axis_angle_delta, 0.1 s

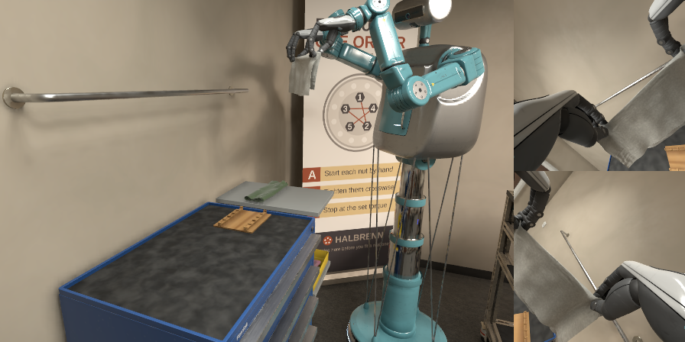R 562 38 1533, 42 3 -91, 90 7 42, 0, tips 13 41 123, 18 53 125, 5 53 125. L 561 240 1532, 42 -3 -91, -90 5 -42, 0, tips 15 -44 123, 22 -55 125, 4 -52 124. Base. Camera 948 1273 1439, -19 -95 -24, -98 19 -1

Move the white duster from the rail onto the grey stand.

right position: 0.1 0.0 0.0; gripper: 0.0; thumb: 0.4 2.3 -1.0; index: 0.2 -1.7 -0.8; middle: 0.0 -0.7 -0.4
left position: 0.1 0.1 0.0; rotation: -0.06 0.72 0.70 0.1; thumb: 0.3 -2.2 -1.0; index: -0.2 1.7 -0.7; middle: 0.1 0.6 -0.3
base: -0.7 -2.3 1.1
